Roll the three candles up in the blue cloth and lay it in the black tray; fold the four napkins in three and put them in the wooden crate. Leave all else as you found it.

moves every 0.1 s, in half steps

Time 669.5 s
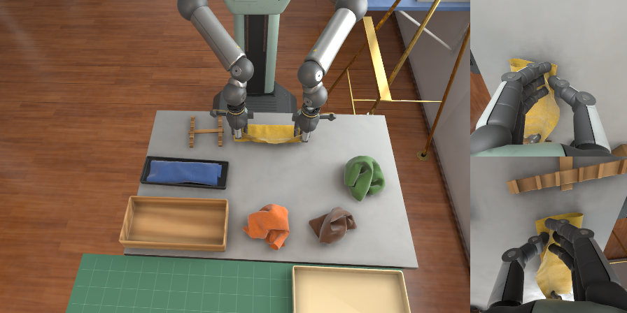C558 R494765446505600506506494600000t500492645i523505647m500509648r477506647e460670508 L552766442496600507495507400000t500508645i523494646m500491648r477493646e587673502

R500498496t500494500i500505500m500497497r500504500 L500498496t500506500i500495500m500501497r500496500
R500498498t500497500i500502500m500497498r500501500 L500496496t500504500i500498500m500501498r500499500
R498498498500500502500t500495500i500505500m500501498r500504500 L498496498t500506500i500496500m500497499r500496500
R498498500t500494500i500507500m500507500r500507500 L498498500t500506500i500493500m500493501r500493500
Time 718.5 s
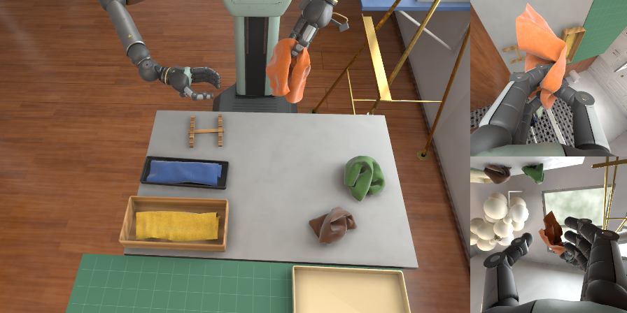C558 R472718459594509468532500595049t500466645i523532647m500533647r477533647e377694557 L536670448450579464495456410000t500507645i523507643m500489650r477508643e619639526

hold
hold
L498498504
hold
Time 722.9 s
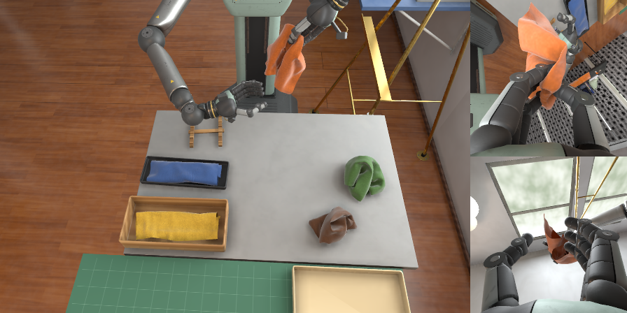C558 R513717445597481512487500599049t500466645i523532647m500533647r477533647e416712518 L536670461439579505438456435000t500506645i523507643m500489650r477508643e613634526

R514498497 L501498508500506500500
R504498502
R500498504500500500500
hold
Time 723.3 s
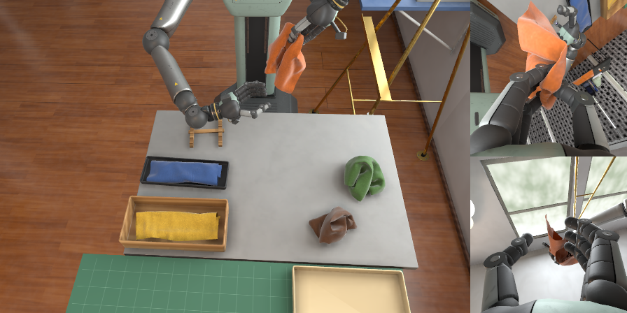C558 R515716445597479514486500599049t500466645i523532647m500533647r477533647e419713517 L536670461439579507436456437000t500506645i523507643m500489650r477508643e612634526

hold
hold
L498500502
hold
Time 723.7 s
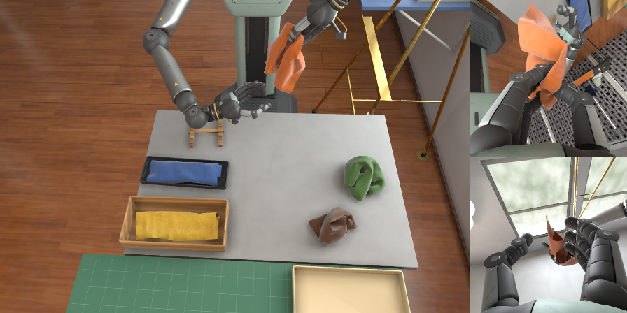C558 R515717445597479514486500599049t500466645i523532647m500533647r477533647e419713517 L536670461439579507436456437000t500506645i523507643m500489650r477508643e612634526

L498500504
hold
hold
hold
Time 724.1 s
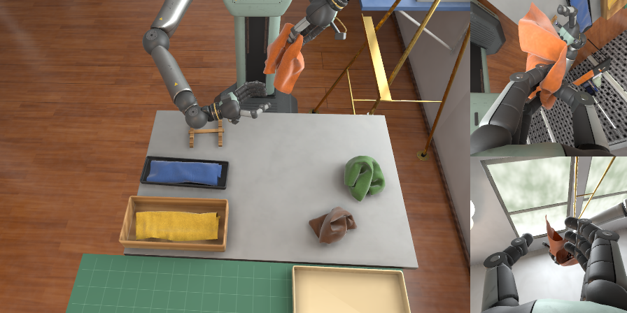C558 R515716445597479514486500599049t500466645i523532647m500533647r477533647e419713517 L536670461439579507436456437000t500506645i523507643m500489650r477508643e612634526

hold
hold
hold
hold
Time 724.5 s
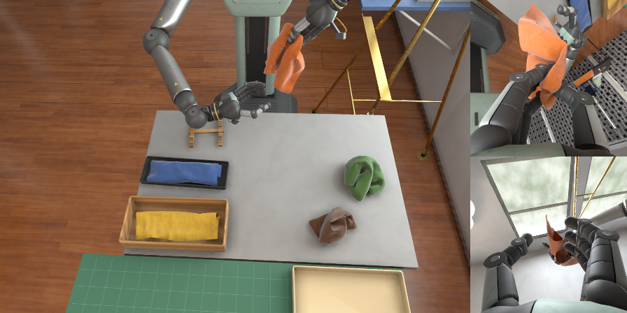C558 R515716445597479514486500599049t500466645i523532647m500533647r477533647e419713517 L536670461439579507436456437000t500506645i523507643m500489650r477508643e612634526

hold
hold
hold
hold
R508498503500500496500t500500499m500499500r500499500
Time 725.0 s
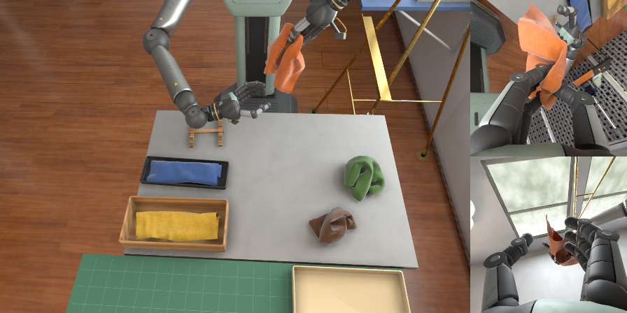C558 R515716445597479514486500599049t500466645i523532647m500533647r477533647e419713517 L536670461439579507436456437000t500506645i523507643m500489650r477508643e612634526

R520500505499500492500t500502500i500498500m500498500r500498500
R534502506501502486500t500504499m500498499r500498499
R543502507501502484500t500508498i500496499m500496499r500496499
R545496507501502484500t500502500i500497500m500497500r500497500
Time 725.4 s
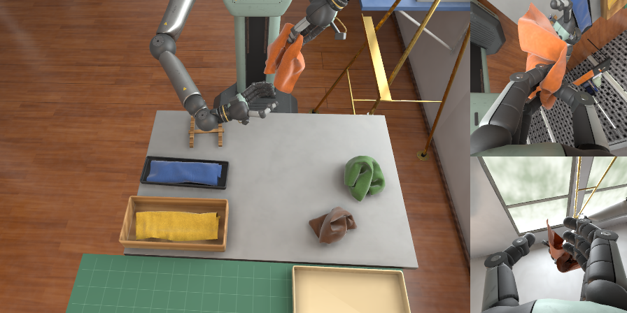C558 R523717445594469513486501599042t500470644i523530646m500530646r477530646e424719516 L536670461439579507436456437000t500506645i523507643m500489650r477508643e612634526

R545488507503502484500t500502500i500498500m500498500r500498500
R541480507501504486500t500507499i500496500m500496500r500496500
R537474508501504490500t500502500i500498500m500498500r500498500
R528474506502502494500t500502500
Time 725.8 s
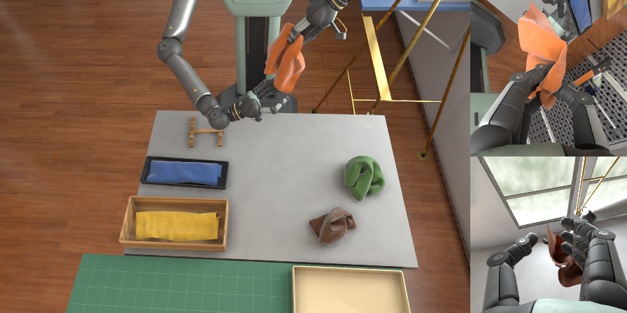C558 R531713446591461511489500599036t500474644i523527646m500527646r477527646e430723516 L536670461439579507436456437000t500506645i523507643m500489650r477508643e612634526

R518482505500500496500t500506499i500496499m500496499r500496499
R508490503500500496500t500499501i500499500m500499500r500499500
R502494504 L498498502
hold
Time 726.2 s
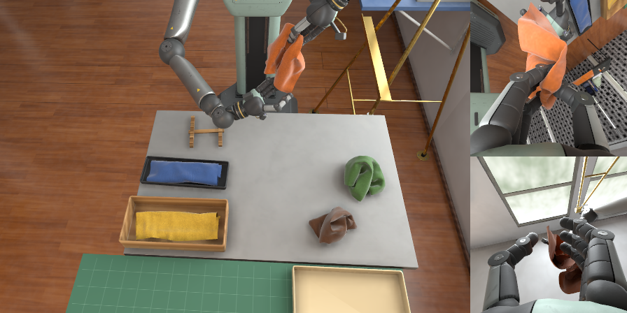C558 R533711447591459511489500599034t500474645i523526646m500526646r477526646e432724516 L536670461439579507436456437000t500506645i523507643m500489650r477508643e612634526

hold
hold
hold
R498500502
hold
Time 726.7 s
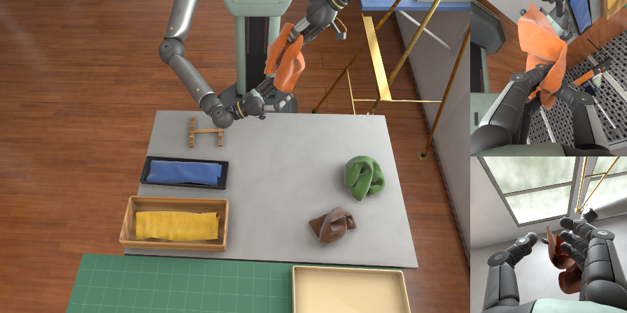C558 R533711447591459511489500599035t500473645i523526646m500526646r477526646e432724516 L536670461439579507436456437000t500506645i523507643m500489650r477508643e612634526

hold
R498498504
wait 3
Rt500504500i500497500m500497500r500497500
Rt500505500i500495500m500496500r500496500
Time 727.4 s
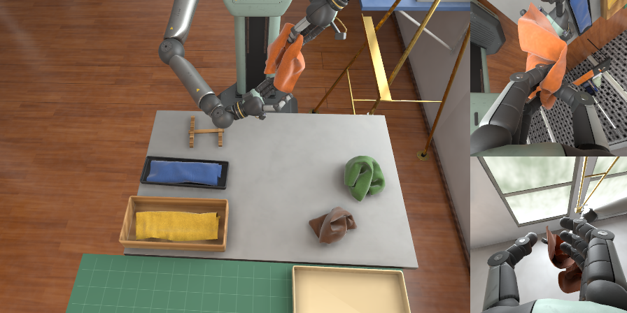C558 R533711447591459511489500599034t500473645i523525646m500525646r477525646e432724516 L536670461439579507436456437000t500506645i523507643m500489650r477508643e612634526

Rt500505500m500496500r500496500
Rt500505500i500495500m500496500r500496500
Rt500505500i500495500m500496500r500496500
Rt500505500m500496500r500496500
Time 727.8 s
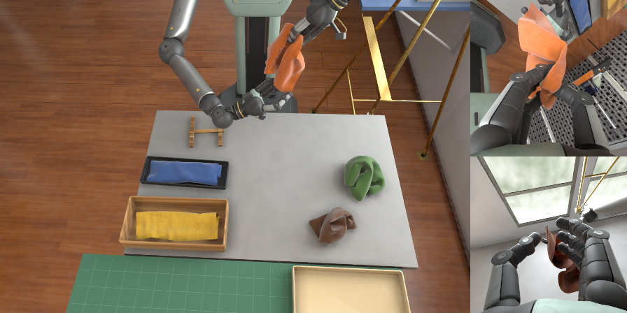C558 R533711447591459511489500599023t500479645i523519646m500520646r477520646e432724516 L536670461439579507436456437000t500506645i523507643m500489650r477508643e612634526

Rt500505500i500495500m500496500r500496500
Rt500505500i500495500m500496500r500496500
Rt500505500i500495500m500496500r500496500
Rt500505500i500495500m500496500r500496500
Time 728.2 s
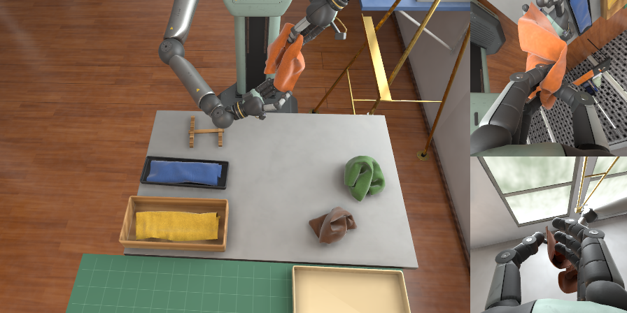C558 R533711447591459511489500599013t500485645i523514646m500516646r477516646e432724516 L536670461439579507436456437000t500506645i523507643m500489650r477508643e612634526

Rt500505500i500495500m500496500r500496500
Rt500505500i500495500m500496500r500496500
Rt500505500i500495500m500496500r500495500
Rt500505500i500495500m500496500r500495500
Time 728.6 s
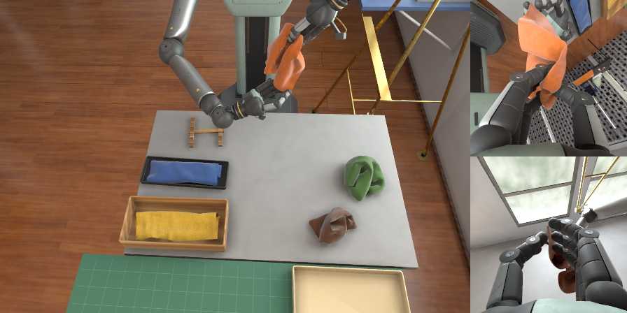C558 R533711447591459511489500599003t500490645i523508647m500511646r477511646e432724516 L536670461439579507436456437000t500506645i523507643m500489650r477508643e612634526

Rt500505500i500495500m500496500r500495500
Rt500505500i500495500m500495500r500495500
Rt500506500i500495500m500495500r500495500
Ri500496500m500494499r500495500
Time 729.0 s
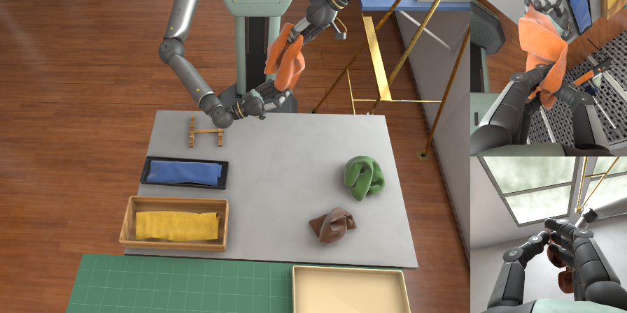C558 R533711447591459511489500599000t500493646i523503647m500510648r477505647e432724516 L536670461439579507436456437000t500506645i523507643m500489650r477508643e612634526

Rt500502499m500497499r500495500
Rt500508497i500498499m500494498r500498499
Rt500514493i500495497m500490496r500496497
Rt500519490i500492496m500487495r500494496
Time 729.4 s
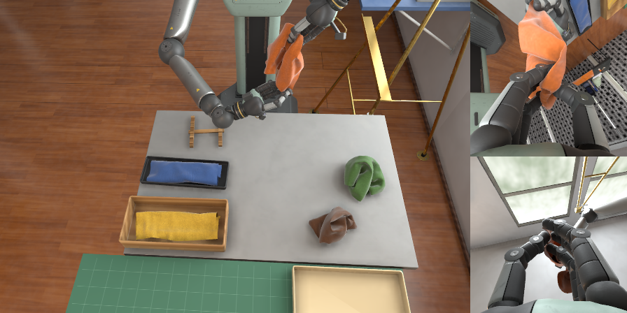C558 R533711447591459511489500599000t500494647i523500646m500510648r477502646e432724516 L536670461439579507436456437000t500506645i523507643m500489650r477508643e612634526

Rt500519489m500486494r500494497
Rt500518490
hold
Rr500499500
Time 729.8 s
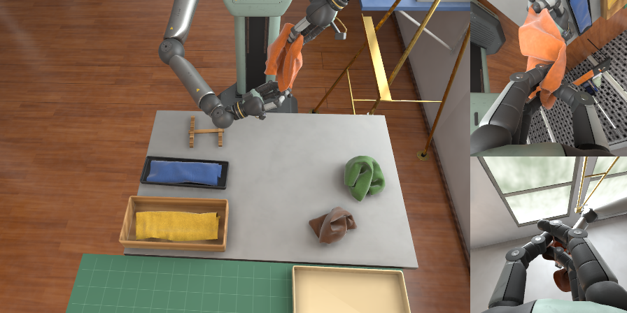C558 R533711447591459511489500599000t500498645i523493643m500513649r477496643e432724516 L536670461439579507436456437000t500506645i523507643m500489650r477508643e612634526

R500498500
hold
hold
hold
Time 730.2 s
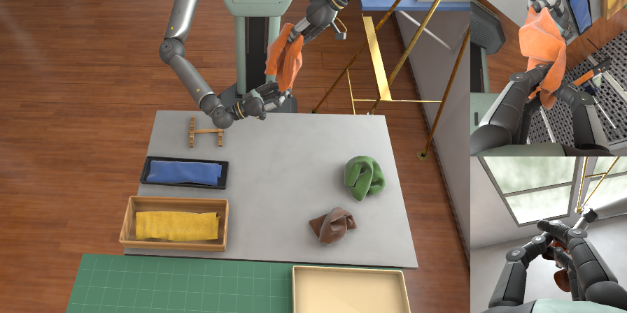C558 R533711446591459511489500599000t500498645i523493643m500513649r477496643e432724516 L536670461439579507436456437000t500506645i523507643m500489650r477508643e612634526

hold
hold
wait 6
R494492504498502506500 L502498504500498500500
R488486505497504512500 L506498502500496500500
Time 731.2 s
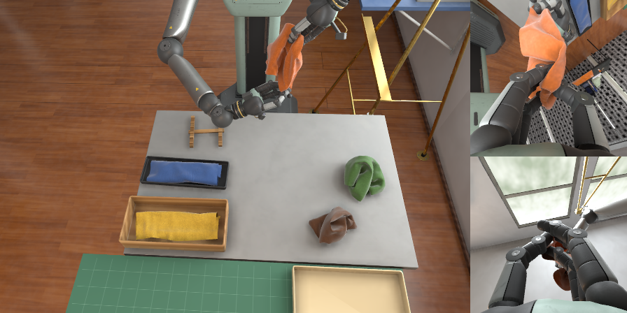C558 R533710446592462510490501599000t500498645i523493643m500513649r477496643e431723516 L537670461439579506437456436000t500506645i523507643m500489650r477508643e612634526

R484480505495506518500 L510496501500494500500
R480478505493506522500 L514496501500492500500
R476472504494508526500 L518496501502490500500
R476468506494508530500e448416501 L520496501502488500500e511496511
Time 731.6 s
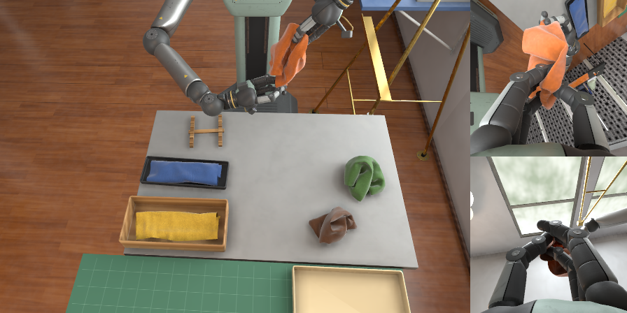C558 R529707447597476507494503600000t500498645i523493643m500513649r477496643e420712516 L540670461439579504440457432000t500506645i523507643m500489650r477508643e615635527

R476468506492508533500 L520496499502488500500e511494513
R474468506490510533500 L520496501502488500500e511498509
R476468508492510531500 L520498499500488500500
R476466508492508531500 L518502499500488500500
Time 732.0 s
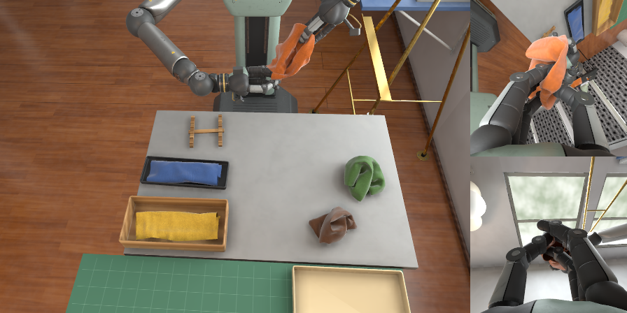C558 R524700447600499500500508600000t500498644i523493643m500513649r477496643e410693518 L544669460439579499447458427000t500506645i523507643m500489650r477508643e619634530

R478466507492508533500 L518504499502488500500
R478464507492510533500 L518504499502488500500
R479460509492510533500 L516506499502486500500
R483460511494508530500 L514510499502486500500
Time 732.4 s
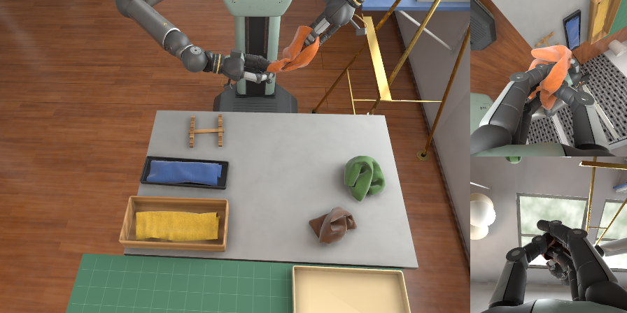C558 R519692449596525492505515599000t500498644i523493643m500513649r477496643e405675522 L548671459440579493455459421000t500506645i523507643m500489650r477508643e623636531

R483458511494508530500 L514512497502486500500
R483460509492508533500 L516510497502486500500
R483458511492508533500 L514510499502484500500
R483460511492510533500 L514512499502484500500
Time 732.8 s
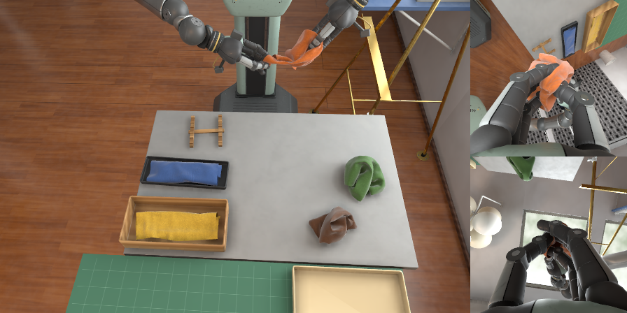C558 R515684450587546484507521597000t500499644i523493643m500513649r477496643e405659527 L551674458441580488464461415000t500506645i523508643m500489650r477508643e627639532

R485460509492510531500 L510514499502486500500
R489460509492508531500 L506514498502486500500
R495462508494508532500e543422519 L502516498502486500500
R497462508494510532500 L502518498502486500500
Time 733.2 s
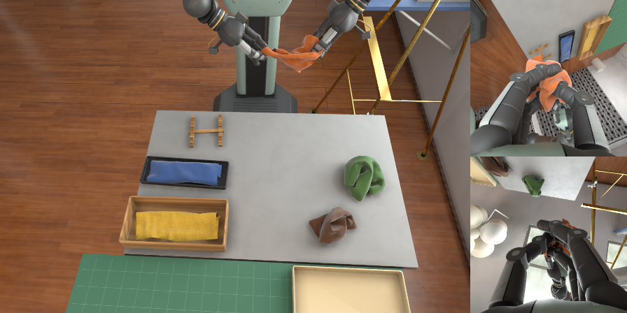C558 R512676452573564476507528596000t500499644i523493643m500513649r477496643e411643532 L553677457442580483473462411000t500506645i523508643m500489650r477508643e630642533

R499460508492510531500 L500520500502486500500
R499462508492510531500 L496520502502486500500
R499464508492508529500 L494520502502486500500
R498470506494508526500 L496518500502488500500
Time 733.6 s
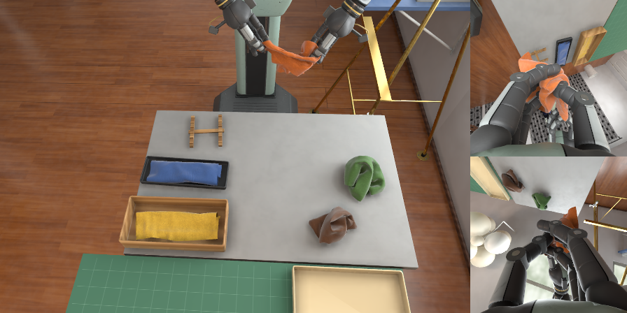C558 R512669453556576467506535593000t500499644i523493643m500513649r477496644e422629537 L552682456444580479483464408000t500506645i523508643m500489650r477508643e632645533

R500476504495506520500 L496514500502490500500
R500482504497504514500 L498510500
R496490504499504508500 L498504502500496500500
R496496504
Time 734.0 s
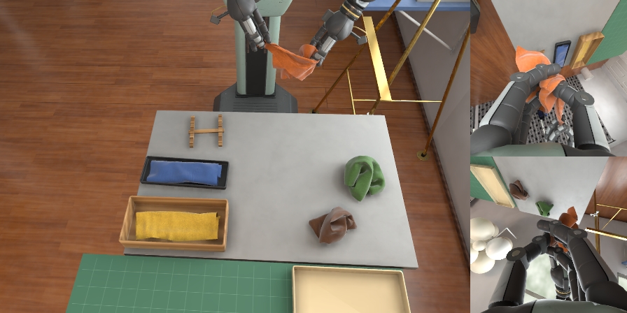C558 R512666453547581464506537593000t500499644i523493643m500513649r477496643e430623540 L552684456445580477487464407000t500506645i523508643m500489650r477508643e633647533

hold
hold
hold
hold
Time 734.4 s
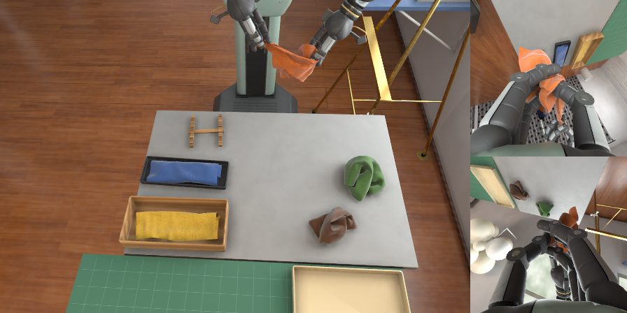C558 R512666453547581464506537593000t500499644i523493643m500513649r477496643e430623540 L552684456445580477487464407000t500506645i523508643m500489650r477508643e633647533

hold
L498496502
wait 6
Lt500487493i500499501m500519493r500499500
L500498502t500493495i500493502m500512494r500493501
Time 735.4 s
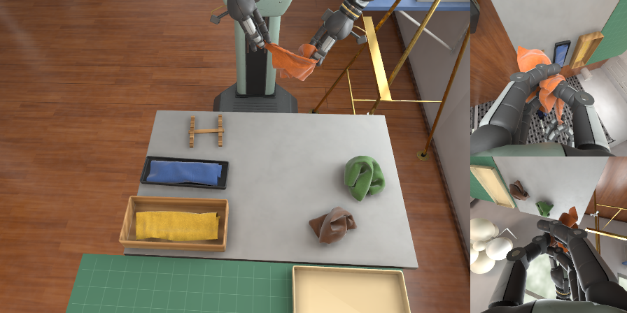C558 R512666453547581464506537593000t500499644i523493643m500513649r477496643e430623540 L552684456445580477487464407000t500506645i523508643m500489650r477508643e633647533

Lt500503499i500485504m500504496r500485503
Lt500508500i500482503m500500496r500482503
Lt500508501i500484502
Lt500507501i500490501m500499498
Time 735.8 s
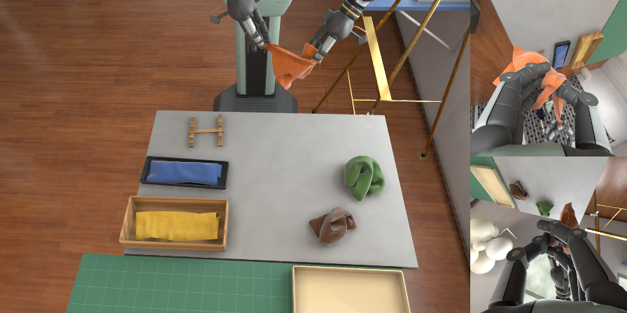C558 R512666453547581464506537593000t500499644i523493643m500513649r477496643e430623540 L552684456445580477487464407004t500511644i523491646m500489647r477491646e633647533

Lt500504501i500497501m500499500
Lt500501500
Lt500502500i500498500m500497500r500497500
Lm500497500
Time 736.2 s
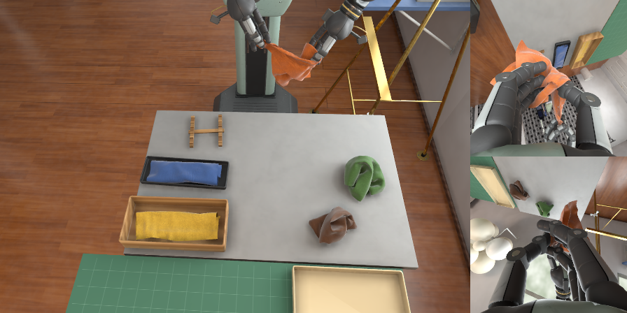C558 R512666453547581464506537593000t500499644i523493643m500513649r477496643e430623540 L552684456445580477487464407009t500514645i523488647m500488646r477488646e633647533

L500496504
hold
Lt500503500i500497500m500497500r500497500
Lt500503500i500497500m500497500r500497500
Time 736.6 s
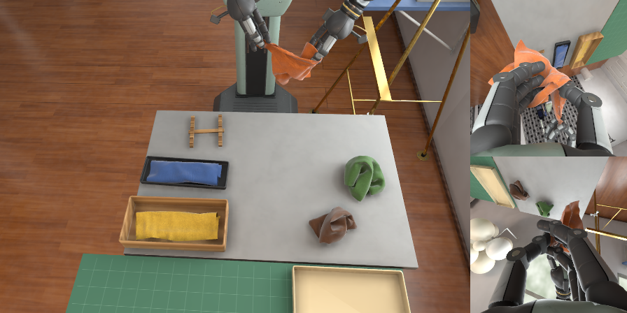C558 R512666453547581464506537593000t500499644i523493643m500513649r477496643e430623540 L553683456445580477487464407013t500516645i523485646m500485646r477485646e633647533

Lt500503500
hold
L500498502t500503500i500498500m500498500r500497500
Lt500504500i500497500m500497500r500496500
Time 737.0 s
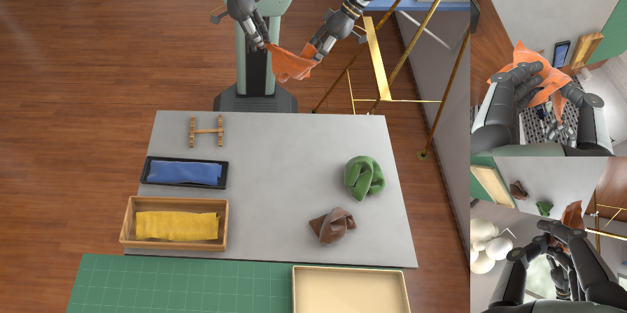C558 R512666453547581464506537593000t500499644i523493643m500513649r477496643e430623540 L553683456445580477487464407018t500519645i523483647m500483646r477483646e633647533

L500496502t500503500r500497500
L502496502t500505500i500495500m500495500r500495500
L504496502t500503500i500497500m500497500r500498500
L506494504t500505500i500495500m500495500r500495500
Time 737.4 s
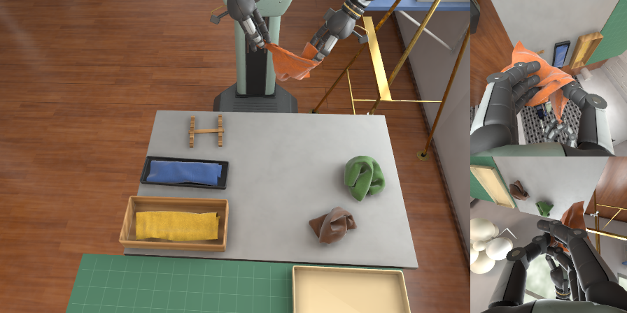C558 R512666453547581464506537593000t500499644i523493643m500513649r477496643e430623540 L553683456445580477487464407027t500523645i523478647m500478646r477478646e634647533

L508494503t500503500i500498500m500498500r500498500
L508494501t500506500i500495500m500495500r500495500
L508492501t500504500i500498500m500498500r500498500
L508492501t500506500i500495500m500495500r500495500
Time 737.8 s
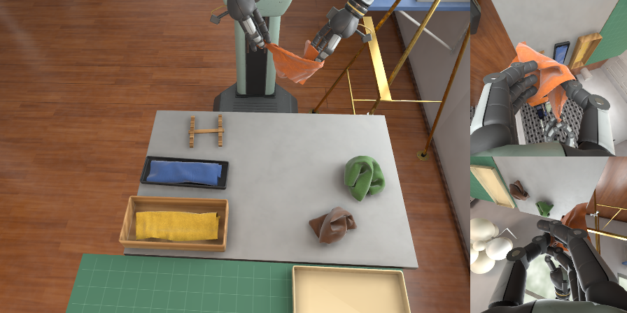C558 R512666453547581464506537593000t500499644i523493643m500513649r477496643e430623540 L556682456445580477487464407036t500528645i523474647m500474646r477474647e634646534

L506494502t500502500i500498500m500498500r500498500
L504494502t500504500i500495500m500495500r500495500
Lt500504500i500495500m500495500r500495500
L500496504
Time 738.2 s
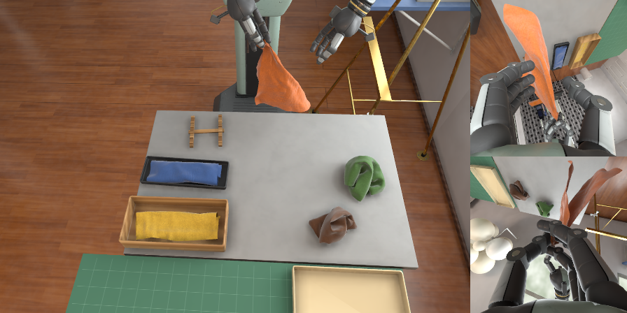C558 R512666453547581464506537593000t500499644i523493643m500513649r477496643e430623540 L557681455445580477487464407045t500532645i523470647m500470647r477469647e634646534

hold
hold
hold
hold
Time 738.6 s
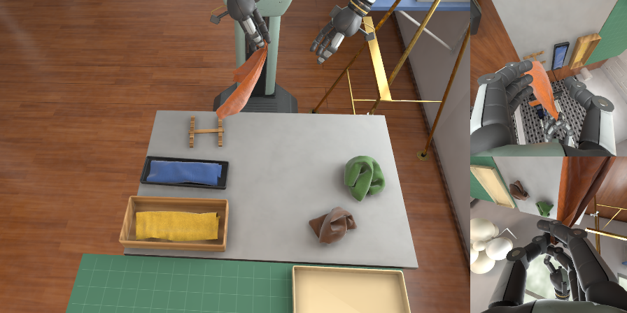C558 R512666453547581464506537593000t500499644i523493643m500513649r477496643e430623540 L557681455445580477487464407049t500534645i523467647m500468647r477467647e634646534

hold
hold
hold
hold
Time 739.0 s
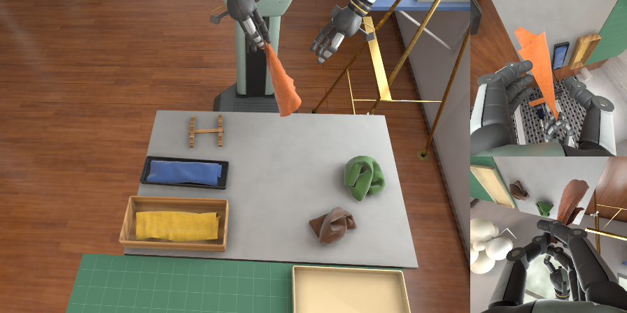C558 R512666453547581464506537593000t500499644i523493643m500513649r477496643e430623540 L557681455445580477487464407049t500534645i523467647m500467647r477467647e634646534

hold
hold
hold
hold
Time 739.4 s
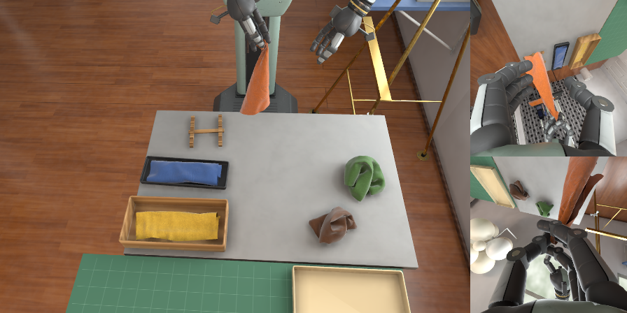C558 R512666453547581464506537593000t500499644i523493643m500513649r477496643e430623540 L557681455445580477487464407049t500534645i523467647m500467647r477467647e634646534

hold
hold
hold
hold
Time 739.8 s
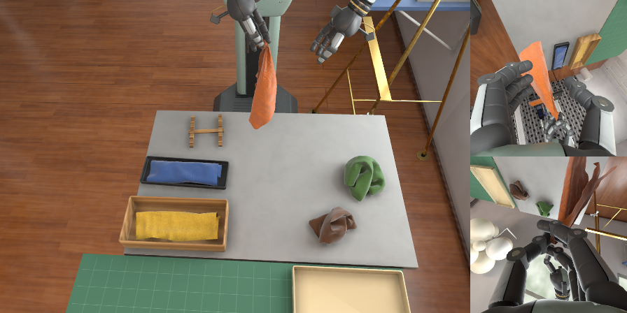C558 R512666453547581464506537593000t500499644i523493643m500513649r477496643e430623540 L557681455445580477487464407049t500534645i523467647m500467647r477467647e634646534

hold
hold
hold
hold
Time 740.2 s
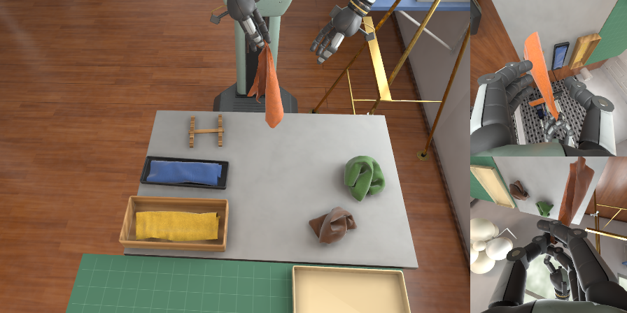C558 R512666453547581464506537593000t500499644i523493643m500513649r477496643e430623540 L557681455445580477487464407049t500534645i523467647m500467647r477467647e634646534

hold
hold
hold
hold
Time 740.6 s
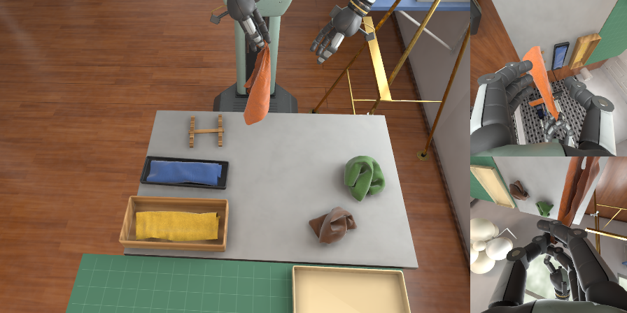C558 R512666453547581464506537593000t500499644i523493643m500513649r477496643e430623540 L557681455445580477487464407049t500534645i523467647m500467647r477467647e634646534

hold
hold
hold
hold
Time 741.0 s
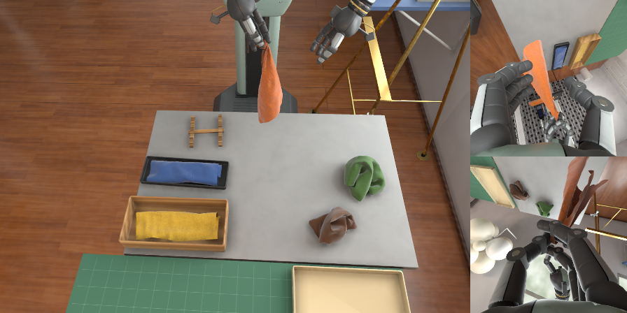C558 R512666453547581464506537593000t500499644i523493643m500513649r477496643e430623540 L557681455445580477487464407049t500534645i523467647m500467647r477467647e634646534

hold
hold
hold
hold
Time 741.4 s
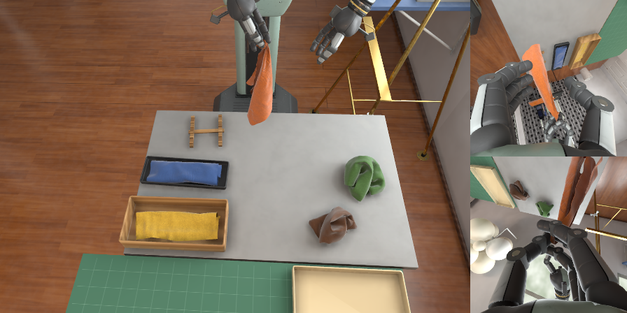C558 R512666453547581464506537593000t500499644i523493643m500513649r477496643e430623540 L557681455445580477487464407049t500534645i523467647m500467647r477467647e634646534

hold
hold
hold
hold
